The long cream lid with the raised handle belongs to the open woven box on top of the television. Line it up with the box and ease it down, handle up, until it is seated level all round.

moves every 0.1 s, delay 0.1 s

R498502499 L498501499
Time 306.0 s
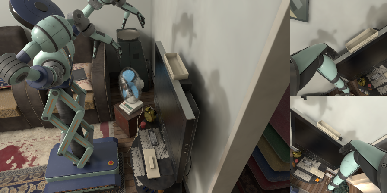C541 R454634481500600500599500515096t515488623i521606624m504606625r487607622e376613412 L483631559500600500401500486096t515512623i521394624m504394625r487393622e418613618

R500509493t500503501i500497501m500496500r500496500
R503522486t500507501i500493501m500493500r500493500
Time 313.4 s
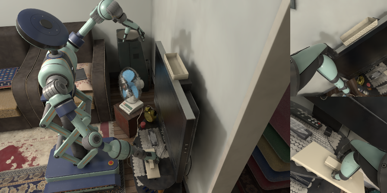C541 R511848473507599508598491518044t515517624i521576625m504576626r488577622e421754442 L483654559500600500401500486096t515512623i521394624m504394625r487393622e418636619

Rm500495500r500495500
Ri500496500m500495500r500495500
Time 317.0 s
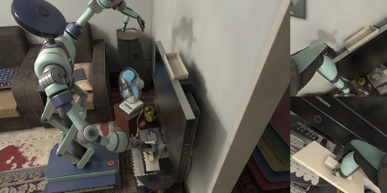C541 R511825474507599508598491518023t516525624i521564625m504562625r488562622e419737438 L484637559500600500401500486096t515512623i521394624m504394625r487393622e417619619

R497446511
R497445513t498515496r500498499
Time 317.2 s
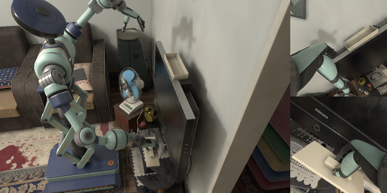C541 R511814477508599508598491518023t516525624i521564625m504562625r488562622e416735433 L484637559500600500401500486096t515512623i521394624m504394625r487393622e417619619

R498444513500499500500
R498444513
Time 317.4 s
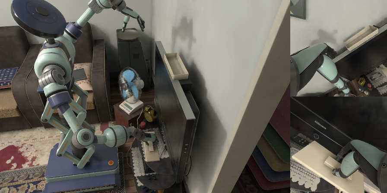C541 R510802480508599507598491518023t516525624i521564625m504562625r488562622e415731428 L483637559500600500401500486096t515512623i521394624m504394625r487393622e417619619

R497445513
R497445513
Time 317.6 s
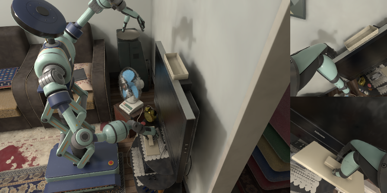C541 R510790483508599507598491519023t515525624i521564625m504562625r487562622e416727424 L484637559500600500401500486096t515512623i521394624m504394625r487393622e418619619

R497445512
R498445512
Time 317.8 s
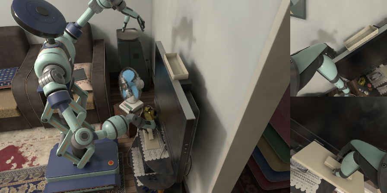C541 R509782485508599507598491519023t515525624i521564625m504562625r487562622e417723421 L484637559500600500401500486096t515512623i521394624m504394625r487393622e417619619

R498444512500499500500e521489509
R497445512
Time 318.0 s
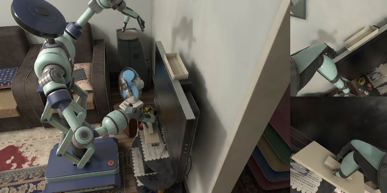C541 R509767488508599507598491519023t515525624i521564625m504562625r487562622e419719420 L483637559500600500401500486096t515512623i521394624m504394625r487393622e417619619

R497444512
R498444512500500500500
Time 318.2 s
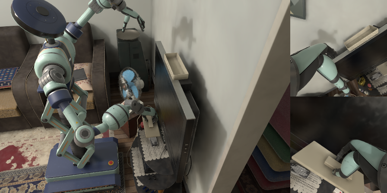C541 R508755491508599507598491520023t515525624i521564625m504562625r487562622e421717419 L484637559500600500401500486096t515512623i521394624m504394625r487393622e417619619

R498444512
R497445512
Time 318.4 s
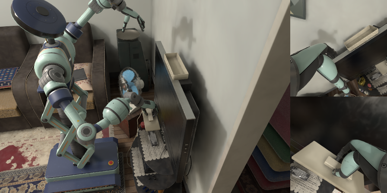C541 R508746493508599507598491520023t515525624i521564625m504562625r487562622e424713420 L483637559500600500401500486096t515512623i521394624m504394625r487393622e417619619

R497445512500499500500
R497444512
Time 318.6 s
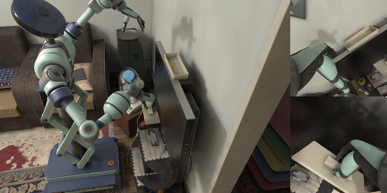C541 R508731497508599506598491520023t515525624i521564625m504562625r487562622e428710421 L484637559500600500401500486096t515512623i521394624m504394625r487393622e417619619

R497445512e533483530
R497445512500500500500e534482534
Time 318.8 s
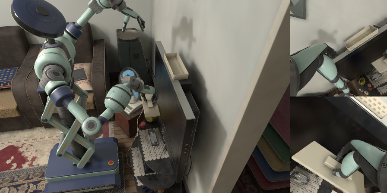C541 R507723499508599506597491521023t515525624i521564625m504562625r487562622e433705423 L484637559500600500401500486096t515512623i521394624m504394625r487393622e417619619

R497445512
R497445511
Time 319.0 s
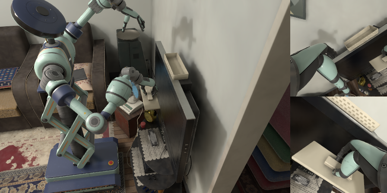C541 R507708503508600506597491521023t515525624i521564625m504562625r487562622e438702427 L483637559500600500401500486096t515512623i521394624m504394625r487393622e417619619

R497444511
R497444512500499500500
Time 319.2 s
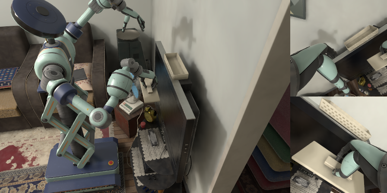C541 R507699505508600506597491521023t515525624i521564625m504562625r487562622e442697431 L484637559500600500401500486096t515512623i521394624m504394625r487393622e417619619

R498445512
R500445513e523455535
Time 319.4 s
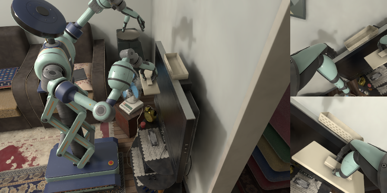C541 R506684508508600506597491522023t515525624i521564625m504562625r487562622e447690435 L484637559500600500401500486096t515512623i521394624m504394625r487393622e417619619

R507448515e520451536
R516451517e516448538
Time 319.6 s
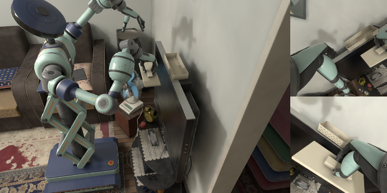C541 R507673511508600505597491522023t515525624i521564625m504562625r487562622e451682439 L484637559500600500401500486096t515512623i521394624m504394625r487393622e417619619

R528460519500500499500e515454546
R538474520i499493498m500492497
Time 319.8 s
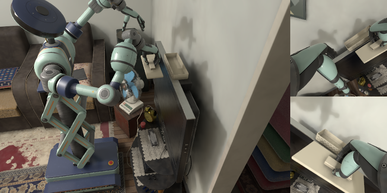C541 R511662515508600505597491522023t515525624i521564625m504562625r487562622e453671444 L483636559500600500401500486096t515512623i521394624m504394625r487393622e418619619

R547489520
R551500517
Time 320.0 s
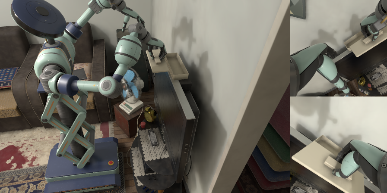C541 R520657520508600505597491522023t515525624i521564625m504562625r487562622e455665452 L483637559500600500401500486096t515512623i521394624m504394625r487393622e417619619

R549509514
R542513512500500499500
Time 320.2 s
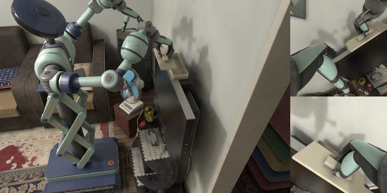C541 R532658524507600505597492522023t515525624i521564625m504562625r487562622e457661460 L484637559500600500401500486096t515512623i521394624m504394625r487393622e417619619

R532512509
R521509505
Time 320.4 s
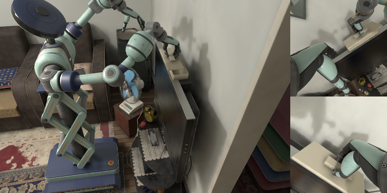C541 R540660526507600505597492522023t515525624i521564625m504562625r487562622e458659467 L484637559500600500401500486096t515512623i521394624m504394625r487393622e417619619

R509506501
R501504498
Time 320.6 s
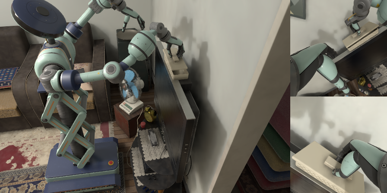C541 R545661528507600505597492522023t515525624i521564625m504562625r487562622e458657472 L484637559500600500401500486096t515512623i521394624m504394625r487393622e417619619

hold
hold
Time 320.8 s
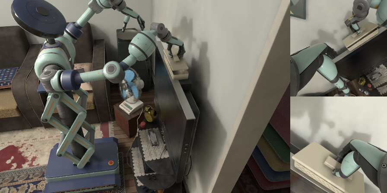C541 R545661528508600505597491522023t515525624i521564625m504562625r487562622e458657473 L484637559500600500401500486096t515512623i521394624m504394625r487393622e417619619

hold
hold
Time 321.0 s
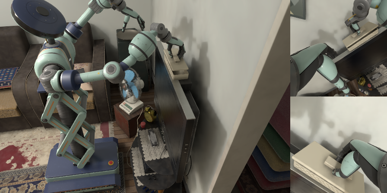C541 R545661527508600505597491522023t515525624i521564625m504562625r487562622e458657473 L483637559500600500401500486096t515512623i521394624m504394625r487393622e417619619

R498505498501500501500
R499508497
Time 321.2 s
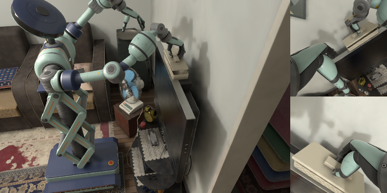C541 R545661528508600505597491522023t515525624i521564625m504562625r487562622e458657473 L484637559500600500401500486096t515512623i521394624m504394625r487393622e417619619

R500510497501500502500
R500510497
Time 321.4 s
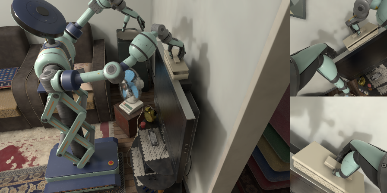C541 R546663527507600506597492522023t515525624i521564625m504562625r487562622e458658473 L483637559500600500401500486096t515512623i521394624m504394625r487393622e417619619

R498509499501499501500
R497508498
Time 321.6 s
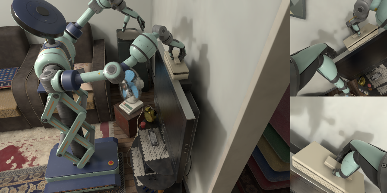C541 R547664527506600506597493522023t515525624i521564625m504562625r487562622e458658473 L484637559500600500401500486096t515512623i521394624m504394625r487393622e417619619

R497506498
R496505498r500499500
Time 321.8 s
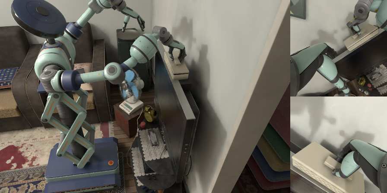C541 R547666527505600506597493523023t515525624i521564625m504562625r487562622e458659473 L484637559500600500401500486096t515512623i521394624m504394625r487393622e417619619

hold
R496502498
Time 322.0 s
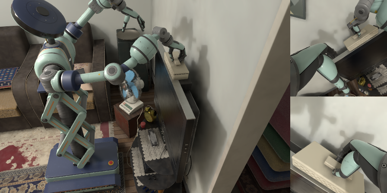C541 R547667527505600506597493523023t515525624i521564625m504562625r487562622e458660473 L483637559500600500401500486096t515512623i521394624m504394625r487393622e417619619

hold
R496502498501500500500
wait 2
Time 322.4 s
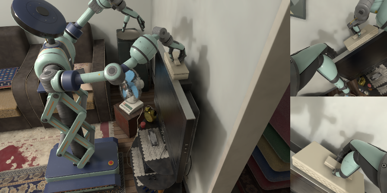C541 R547667527506600506597493522023t515525624i521564625m504562625r487562622e458660473 L483637559500600500401500486096t515512623i521394624m504394625r487393622e417619619

Rt499512498i500495499m500494498
Rt500504499i500498499m500498499r500499500
Rt500499500i500501500m500501500r500501500
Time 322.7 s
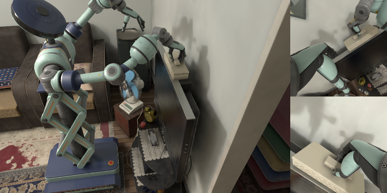C541 R547667527506600507597493522023t515525624i521564625m504562625r487562622e458660472 L483637559500600500401500486096t515512623i521394624m504394625r487393622e417619619

hold
Ri500501500m500501500r500502500
Rt500499500i500501500m500501500
Rt500497500i500503500m500503500r500503500
Rt500494500i500506500m500508500r500507500
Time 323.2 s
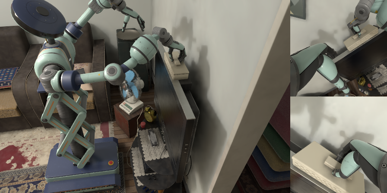C541 R547667527505600507597493522027t515523625i521565625m504564626r487564622e458660472 L483637559500600500401500486096t515512623i521394624m504394625r487393622e417619619

Rr500508500
hold
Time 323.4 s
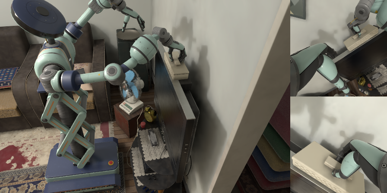C541 R547667527505600507597493522031t515521624i521568625m504567626r487566622e458660472 L483637559500600500401500486096t515512623i521394624m504394625r487393622e417619619

hold
hold
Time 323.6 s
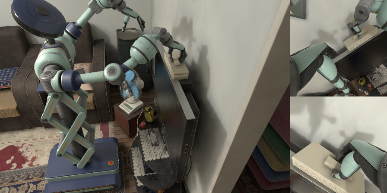C541 R547667527505600507597493522037t515519624i521571625m504572626r487572622e458660473 L483637559500600500401500486096t515512623i521394624m504394625r487393622e417619619

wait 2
R496496498t499499500
R495489498t499500500
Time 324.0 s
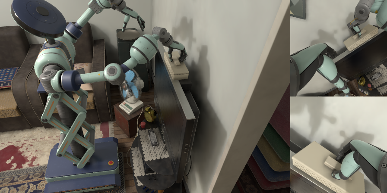C541 R547667527505600507597493522038t515518624i521571625m504572626r487572622e458660473 L483637559500600500401500486096t515512623i521394624m504394625r487393622e417619619

R491479497t500502500
R485474496t500503500
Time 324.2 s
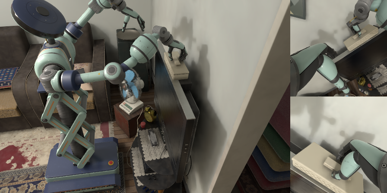C541 R547666527505600507597493522039t515518624i521571625m504572626r487572622e458658473 L484637559500600500401500486096t515512623i521394624m504394625r487393622e417619619

R474476495t500503500
R464482493e499498500
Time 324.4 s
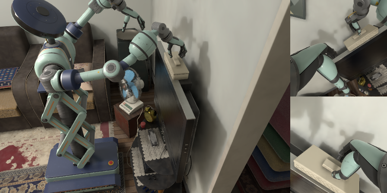C541 R545659527505600507597493522037t515519624i521571625m504572626r487572622e458655473 L484637559500600500401500486096t515512623i521394624m504394625r487393622e417619619

R458487491
R455489491501500500500t500501500
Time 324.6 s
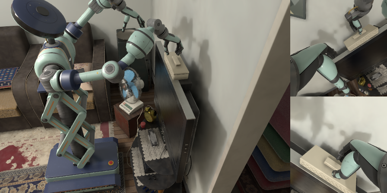C541 R538655526506600506597493522036t515521624i521571625m504572626r487572622e457656468 L483637559500600500401500486096t515512623i521394624m504394625r487393622e417619619

R456490492
R458490493
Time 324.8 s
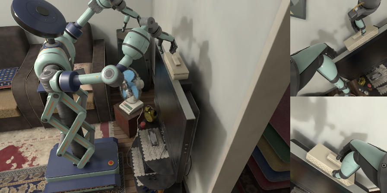C541 R529652525506600507597492522036t515521624i521571625m504572626r487572622e457658463 L483637559500600500401500486096t515512623i521394624m504394625r487393622e417619619

R465492494
R473494495
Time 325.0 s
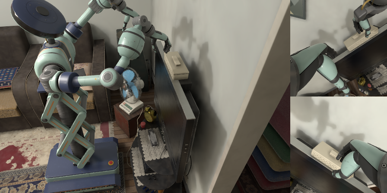C541 R520650524507600507597492522035t515521624i521571625m504572626r487572622e456658458 L484637559500600500401500486096t515512623i521394624m504394625r487393622e417619619

R484497496
hold
